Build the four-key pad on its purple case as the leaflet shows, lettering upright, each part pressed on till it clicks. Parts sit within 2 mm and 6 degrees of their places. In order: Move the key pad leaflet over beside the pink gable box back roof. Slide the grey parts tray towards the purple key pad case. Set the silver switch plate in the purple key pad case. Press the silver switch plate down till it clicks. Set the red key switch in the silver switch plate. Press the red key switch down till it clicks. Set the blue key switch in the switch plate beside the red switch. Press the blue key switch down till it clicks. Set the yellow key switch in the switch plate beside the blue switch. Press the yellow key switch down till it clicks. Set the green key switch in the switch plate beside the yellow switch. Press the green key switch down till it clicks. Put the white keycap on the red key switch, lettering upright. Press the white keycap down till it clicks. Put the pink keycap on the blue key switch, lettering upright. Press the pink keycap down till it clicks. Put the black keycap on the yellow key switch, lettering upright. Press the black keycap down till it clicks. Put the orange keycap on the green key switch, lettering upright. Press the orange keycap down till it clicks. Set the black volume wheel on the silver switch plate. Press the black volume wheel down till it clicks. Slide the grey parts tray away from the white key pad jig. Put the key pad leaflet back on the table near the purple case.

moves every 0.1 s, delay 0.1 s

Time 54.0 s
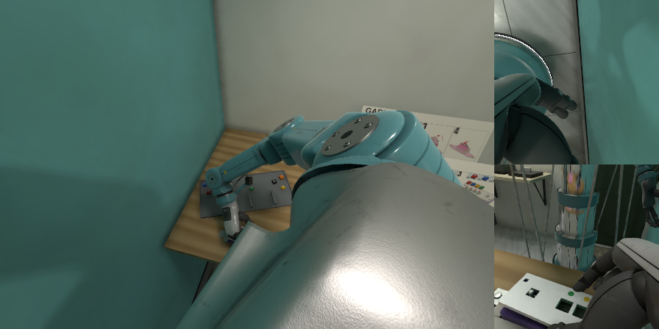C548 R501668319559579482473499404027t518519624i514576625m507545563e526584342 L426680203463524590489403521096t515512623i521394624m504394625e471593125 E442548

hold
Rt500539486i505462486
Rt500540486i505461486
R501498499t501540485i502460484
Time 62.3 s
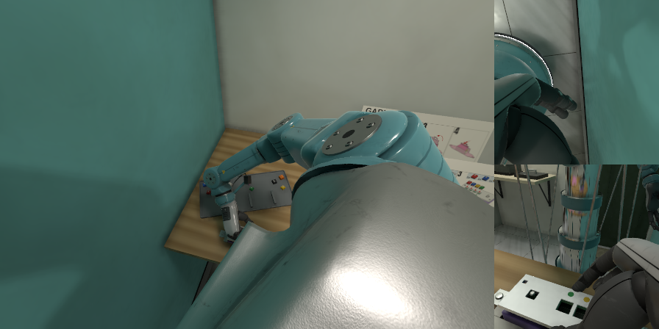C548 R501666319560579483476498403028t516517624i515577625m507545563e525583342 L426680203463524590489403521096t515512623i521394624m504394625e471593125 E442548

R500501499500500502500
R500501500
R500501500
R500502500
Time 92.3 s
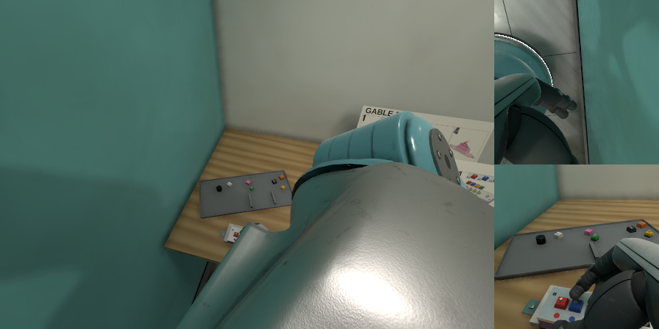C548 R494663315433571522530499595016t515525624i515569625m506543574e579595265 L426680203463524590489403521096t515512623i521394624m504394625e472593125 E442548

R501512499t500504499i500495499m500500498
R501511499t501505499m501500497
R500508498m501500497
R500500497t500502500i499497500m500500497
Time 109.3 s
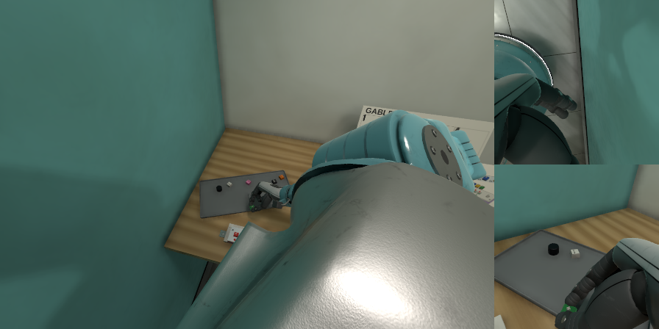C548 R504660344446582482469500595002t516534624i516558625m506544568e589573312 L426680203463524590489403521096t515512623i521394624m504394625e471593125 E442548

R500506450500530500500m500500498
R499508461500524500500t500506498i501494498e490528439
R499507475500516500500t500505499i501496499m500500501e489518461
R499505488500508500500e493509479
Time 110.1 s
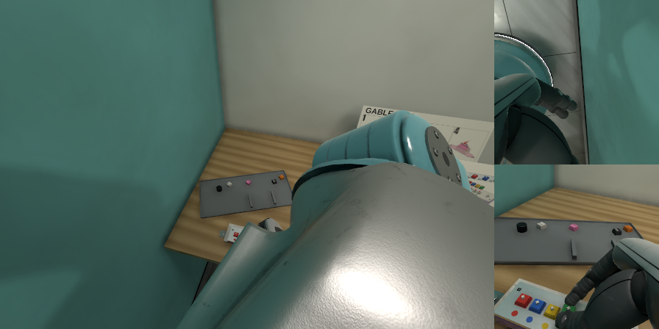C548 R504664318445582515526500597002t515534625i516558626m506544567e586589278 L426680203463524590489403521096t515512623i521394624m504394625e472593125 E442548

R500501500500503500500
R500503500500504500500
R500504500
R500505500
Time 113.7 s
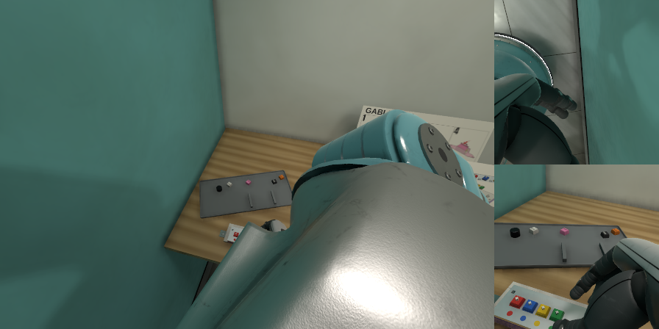C548 R508657314445582517530500595016t515525625i514569626m507544574e590584274 L426680203463524590489403521096t515512623i521394624m504394625e471593125 E442548

hold
R500500500
hold
R499500502500501500500
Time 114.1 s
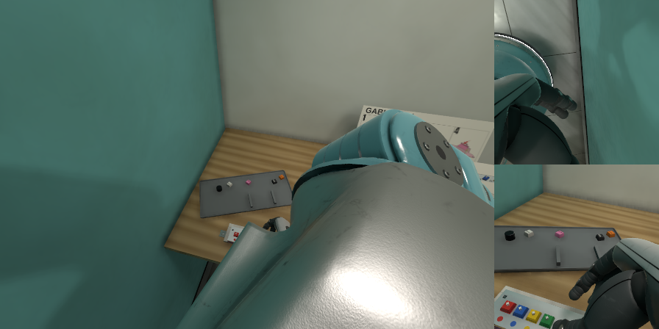C548 R510656315445582517530500595016t515525625i515568625m507544574e592582275 L426680203463524590489403521096t515512623i521394624m504394625e472593125 E442548

R495497513500503501500
R489493527500505501500
R483494541501506501500e487518521
R479498550501508502500e480524526
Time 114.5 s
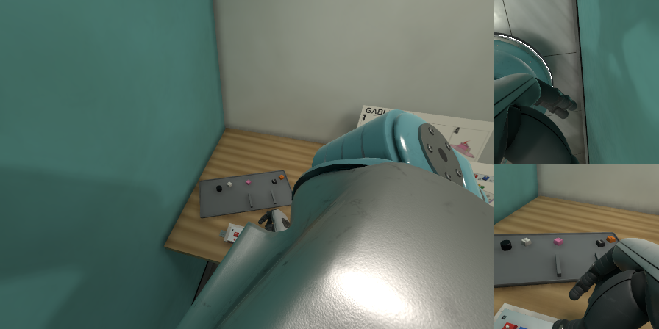C548 R507654323445581520535501594016t515525625i515568625m507544574e590585277 L426680203463524590489403521096t515512623i521394624m504394625e472593125 E442548

R478501554501509502500e475526527
R478503554501509502500e472526526
R478506554501509502500e468525525
R478508553501509502500e465523524
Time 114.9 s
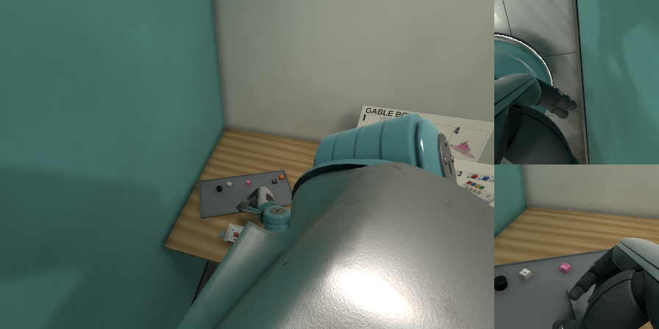C548 R498655347446579528547500588016t515525625i515568625m507544574e580595288 L426680203463524590489403521096t515512623i521394624m504394625e472593125 E442548

R479510550501508502500e465519522
R482511543501508502500e466516519
R487510531501506501500
R492508518501503500500
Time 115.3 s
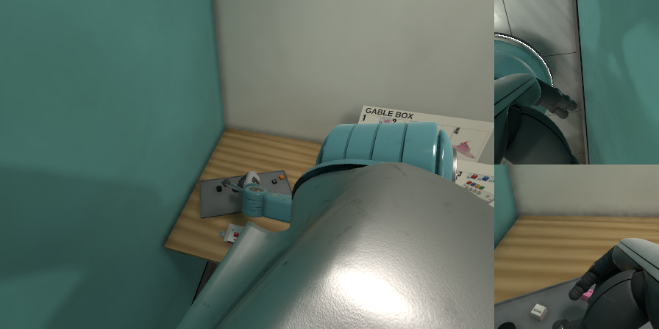C548 R490660367447577536557501582016t515525625i515568625m507544574e565604298 L426680203463524590489403521096t515512623i521394624m504394625e472593125 E442548

R497504508
hold
hold
hold
R496503502500501500500
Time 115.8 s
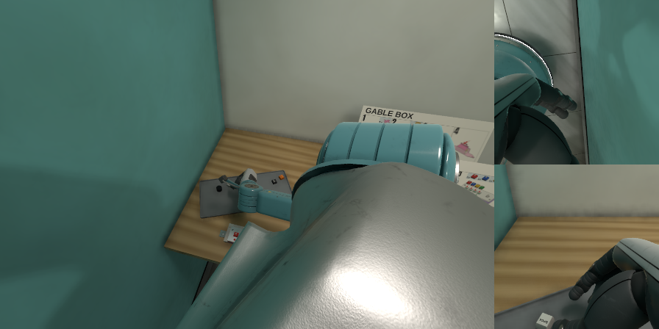C548 R488661371448577537558500581016t515525625i515568625m507544574e561606300 L426680203463524590489403521096t515512623i521394624m504394625e471593125 E442548

R491506505
R488510508500502500500
R487512509
R488514507500502501500
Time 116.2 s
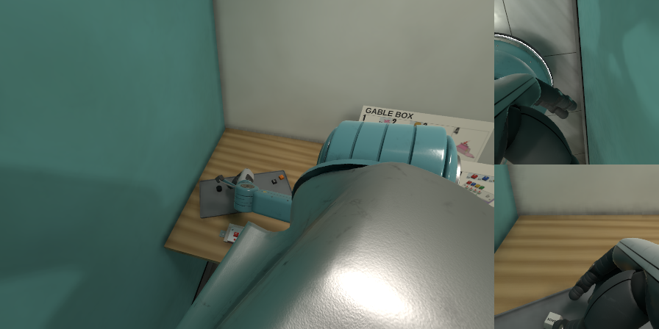C548 R485664373449577538560500580016t515525625i515568625m507544574e556608300 L426680203463524590489403521096t515512623i521394624m504394625e471593125 E442548

R492515505
R496512503501501500500
R499508501
hold
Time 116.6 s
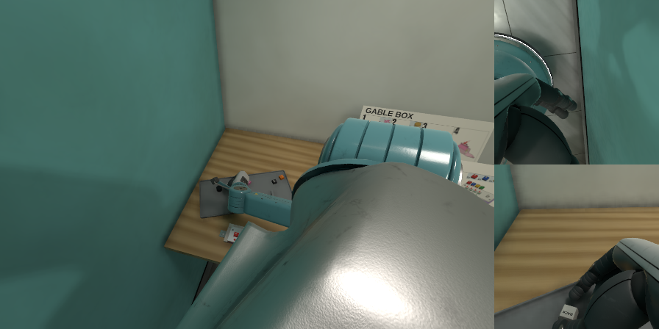C548 R482670375449576540561500579016t515525625i515568625m507544574e549610301 L426680203463524590489403521096t515512623i521394624m504394625e472593125 E442548

hold
hold
Rt500506500i500496500
hold
Rt500505500i500495500
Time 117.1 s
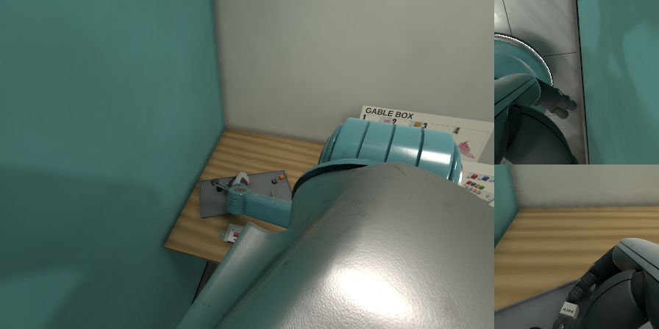C548 R482670375449576540561500579012t515528625i515566625m507544574e549610301 L426680203463524590489403521096t515512623i521394624m504394625e471593125 E442548

Rt500505500i500495500
Rt500505500i500495500
Rt500505500i500495500
Rt500502499i500498499
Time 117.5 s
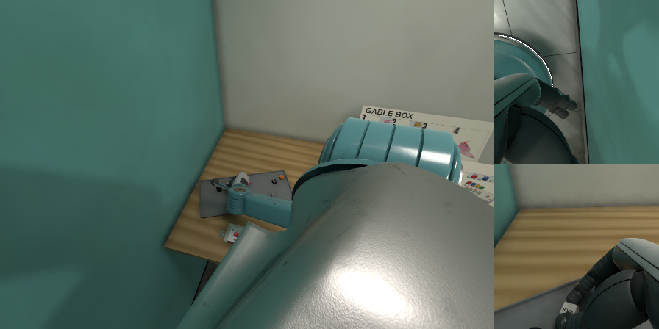C548 R482670375449576540561500579004t515533625i515561626m507544574e549610301 L426680203463524590489403521096t515512623i521394624m504394625e471593125 E442548

Rt501505498i501494498m500499498
R499499500t501506498i501494498m500500497
R499497500t501507498i501493498m500500497
R500494500m500500497e504498504
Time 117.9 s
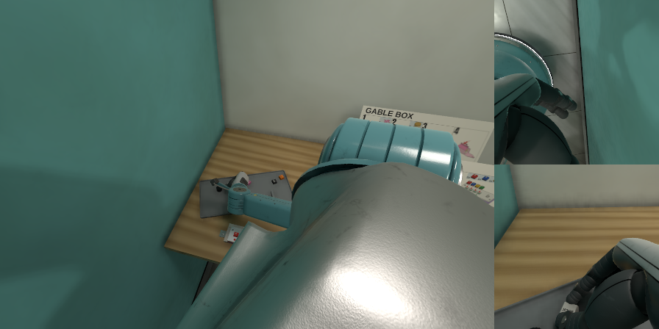C548 R481670375449576540561500579003t515534624i516560625m507544572e549610301 L426680203463524590489403521096t515512623i521394624m504394625e471593125 E442548

R501491500m500500497
R501490499500495500500m500500497
R501490496500487500500
R503490493500477500500m500500497
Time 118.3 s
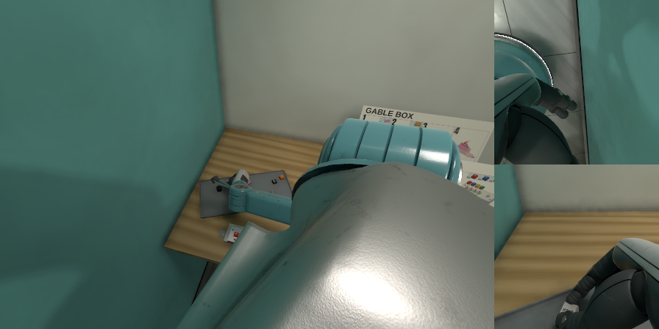C548 R482666375447576537557500582003t515534624i516560625m507544569e552609302 L426680203463524590489403521096t515512623i521394624m504394625e472593125 E442548

R504490489500468500500e543469524
R504491486500464500500m500500497e541461532
R503492484499463501500
R502493484499462501500
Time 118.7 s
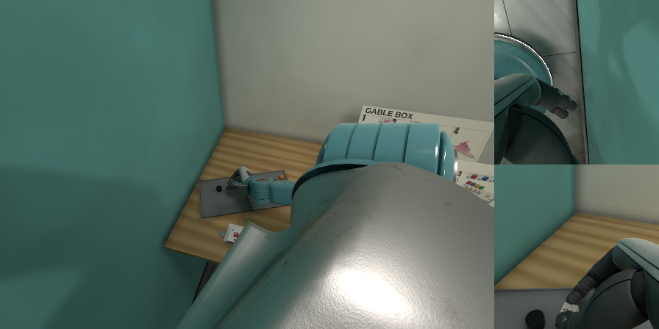C548 R482662369436576510514499599003t515534624i516560625m507544565e567597311 L426680203463524590489403521096t515512623i521394624m504394625e471593125 E442548

R502494484500462500500
R502495484500462500500
R502495484499462500500
R502496484499462500500
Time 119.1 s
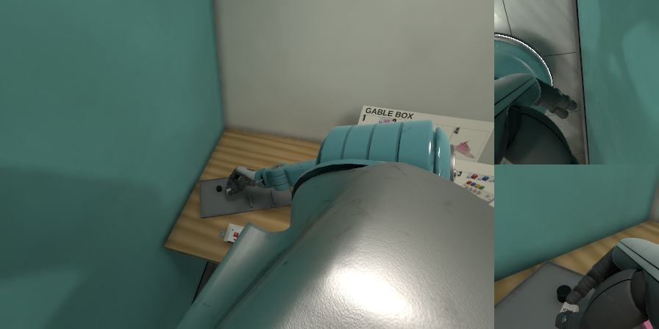C548 R483660360441576474460499591003t515534624i516560625m507544565e574582324 L426680203463524590489403521096t515512623i521394624m504394625e471593125 E442548

R501496484500462500500
R501497483500463500500e481493519
R501497483500463500500
R501498482499462500500
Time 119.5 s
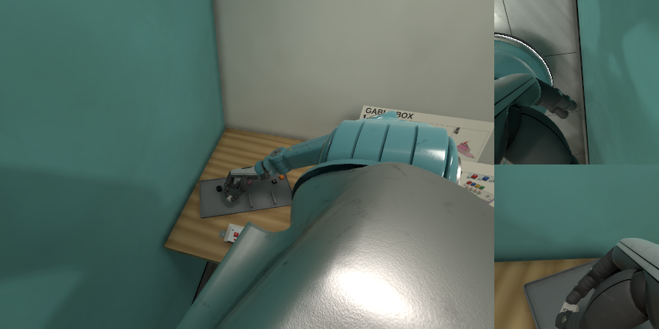C548 R484658352463576447418499557003t515534624i516560625m507544565e568575335 L426680203463524590489403521096t515512623i521394624m504394625e471593125 E442548

R500498482500462499500
R499499481500462499500
R499499481500462499500
R499500480500463500500
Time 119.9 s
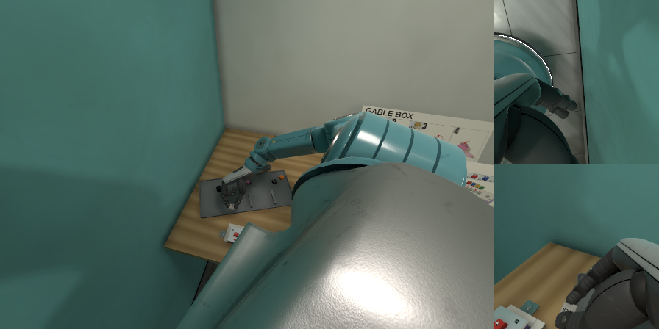C548 R486658343497576435400499504003t515534624i516560625m507544565e556578340 L426680203463524590489403521096t515512623i521394624m504394625e472593125 E442548

R498500479500463500500
R498501478500462500500
R498501478500462499500
R498502478500462499500
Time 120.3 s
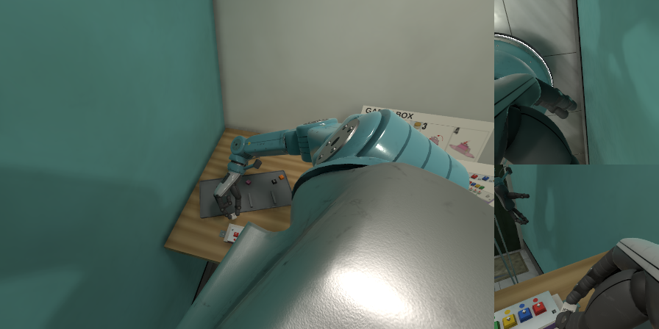C548 R487658334531576443413499451003t515534624i516560625m507544565e540583341 L426680203463524590489403521096t515512623i521394624m504394625e472593125 E442548

R499502477500462500500
R499503477500464500500
R499505479500467500500
R500505484500473500500
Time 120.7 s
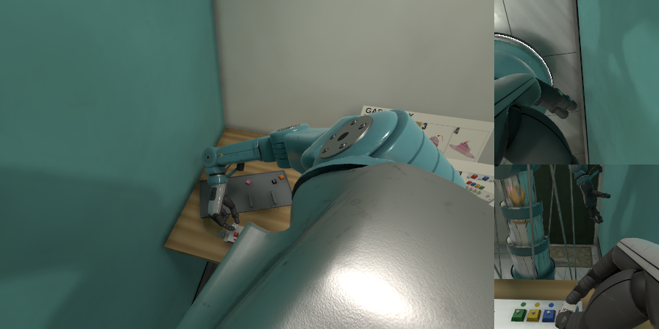C548 R488659325556576468451499413003t515534624i516560625m507544565e525586340 L426680203463524590489403521096t515512623i521394624m504394625e472593125 E442548

R500503489500481500500
R500502494500490500500
R500501497500496500500
hold
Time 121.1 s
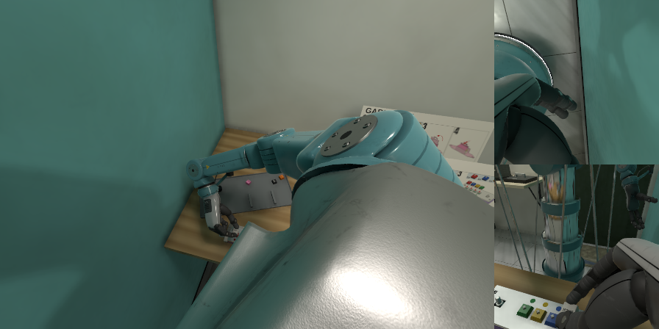C548 R488661322562576482473499404003t515534624i516560625m507544565e518588338 L426680203463524590489403521096t515512623i521394624m504394625e471593125 E442548

hold
hold
R501503501500501500500
R502505502500502500500
R501506501500502500500
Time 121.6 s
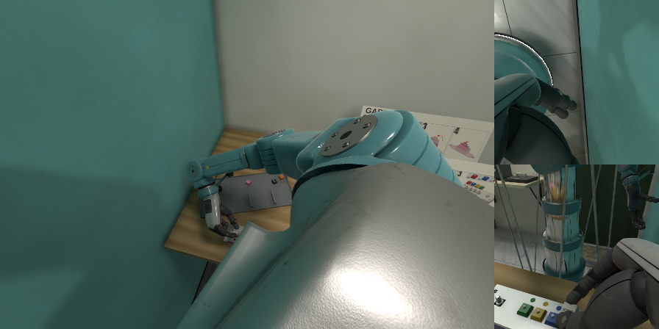C548 R488661322562576482473499404003t515534624i516560625m507544565e518588337 L426680203463524590489403521096t515512623i521394624m504394625e471593125 E442548

R500505500
R500505500
R500504500
hold
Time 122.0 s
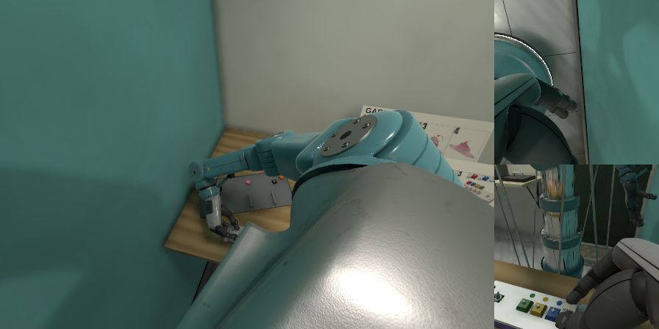C548 R489663322562576481471499404003t515534624i516560625m507544565e517589337 L426680203463524590489403521096t515512623i521394624m504394625e471593125 E442548

R500501500
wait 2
Rt500505499i501495499
Rt500502500i500498500
Rt500499500i500501500
Rt500499500
Rt500498500i500502500
Rt500498500i500503500
Rt500494500i500506500m500500502
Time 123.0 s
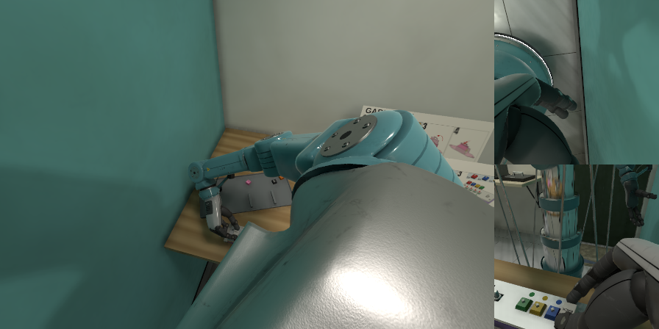C548 R488664322562576481471499404006t515532625i516562625m507544565e517589336 L426680203463524590489403521096t515512623i521394624m504394625e471593125 E442548

Rm500501504
Rm500500504
Rm499500504
R500499500
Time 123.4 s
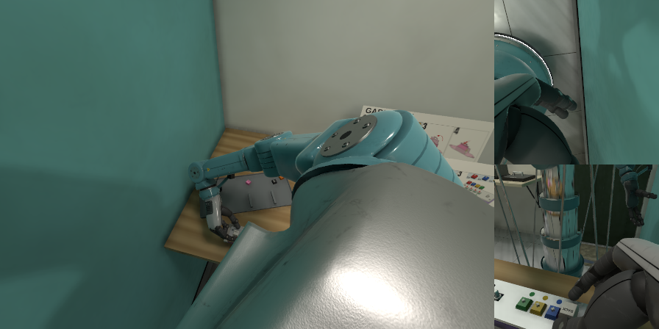C548 R489664322562576481471499404014t515527625i516568626m507545568e517589336 L426680203463524590489403521096t515512623i521394624m504394625e471593125 E442548

R500494501m500500502
R501489504m500500502
R502491511m500500502
R503496516m500500502
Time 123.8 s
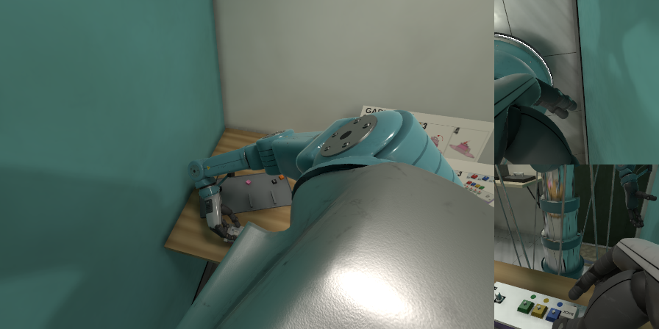C548 R489661323562576481472499404015t515526625i516568626m506544571e518588337 L426680203463524590489403521096t515512623i521394624m504394625e471593125 E442548

R501502512m500500502
R500508504
R500511500
R501512500i499500500
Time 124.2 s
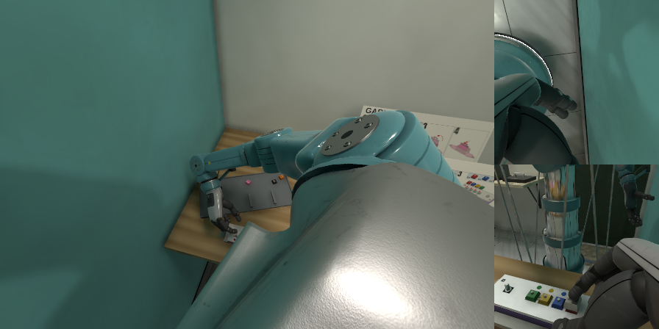C548 R489662327562576480471499404014t515526625i516567625m506544574e516588337 L426680203463524590489403521096t515512623i521394624m504394625e471593125 E442548

R502512501
R503509502i498503501
R503501502i496504501
R501492501
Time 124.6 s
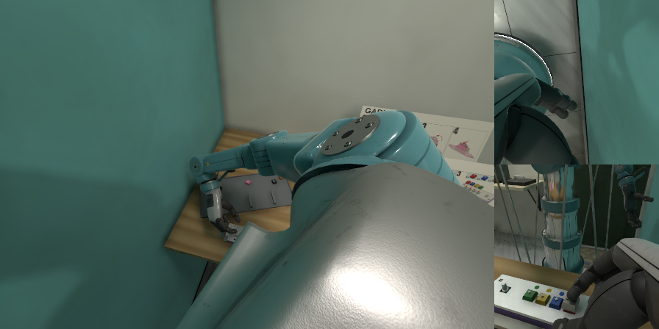C548 R489662328562576479471497404014t515526625i518566625m506544574e514588337 L426681203463523590489403521096t515512623i521394624m504394625e471593126 E442548

R492485497i496503501
R483481494i499500500
R481485494i501499500
R484491496
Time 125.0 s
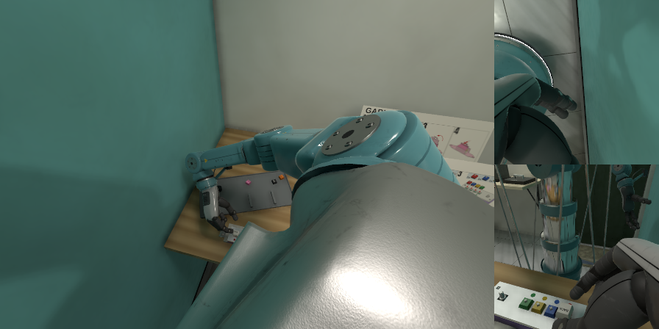C548 R486657326562576481471499404016t515526625i514570626m506544574e516586339 L426680203463524590489403521096t515512623i521394624m504394625e471593125 E442548

R491496498i501499500
hold
hold
R500500500
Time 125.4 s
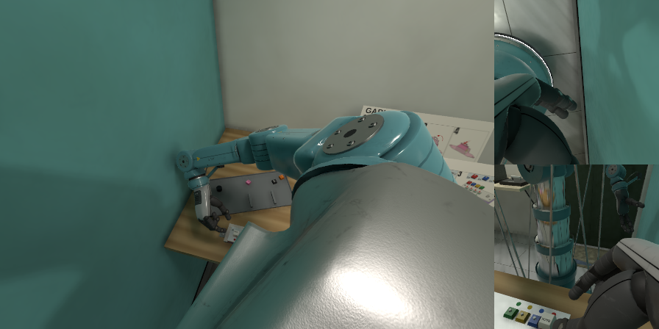C548 R481654325562576481471499404015t515526625i515569626m506544574e513586338 L426680203463524590489403521096t515512623i521394624m504394625e471593125 E442548

R500500501500501500500
R502498505500509500500
R506496510500519499500
R509496515500528499500
R511497519500534500500
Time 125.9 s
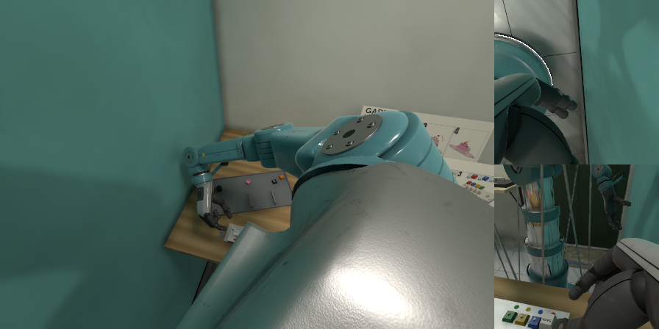C548 R482653327559576473459500409015t515526625i515568626m506544574e517585340 L426680203463524590489403521096t515512623i521394624m504394625e472593125 E442548

R512498521499537500500
R513499521499537500500
R513500520499537500500
R513501519499537500500
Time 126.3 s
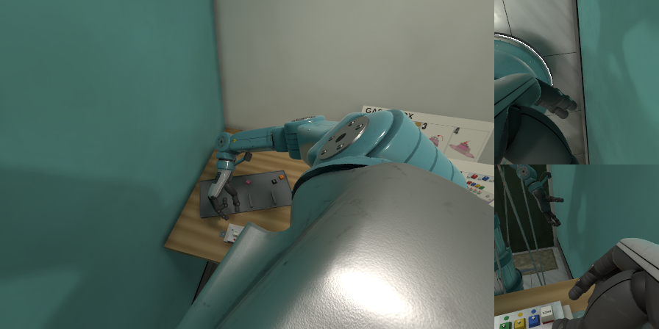C548 R486653334538575446418500442015t515526625i516568626m506544574e536582343 L426680203463524590489403521096t515512623i521394624m504394625e471593125 E442548

R513501519499537500500
R514502519499537500500e544485494
R514502518499537500500e542484491
R513503516499537500500
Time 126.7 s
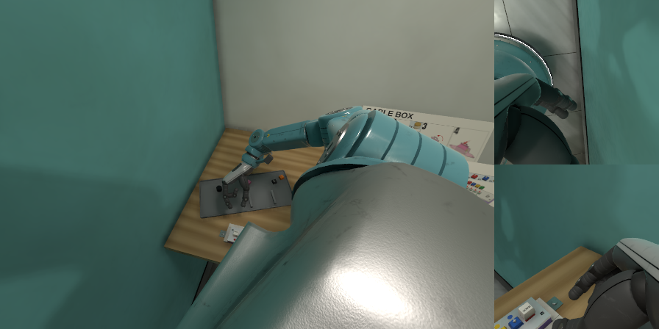C548 R491653342504574433400500494015t515526625i516568626m506544574e555576342 L426680203463524590489403521096t515512623i521394624m504394625e471593125 E442548

R513503516500537501500
R513504516500537501500
R513504515499537501500
R512505514499537501500
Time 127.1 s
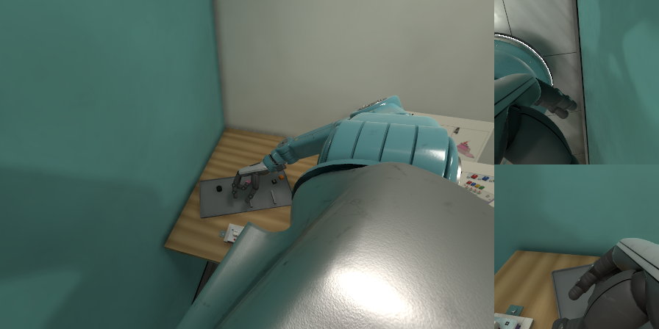C548 R495654350468574441412499547015t515526625i516568626m506544574e569568338 L426680203463524590489403521096t515512623i521394624m504394625e471593125 E442548

R512506514499537501500
R513505514500538501500
R512505513500538501500
R511505513500537501500
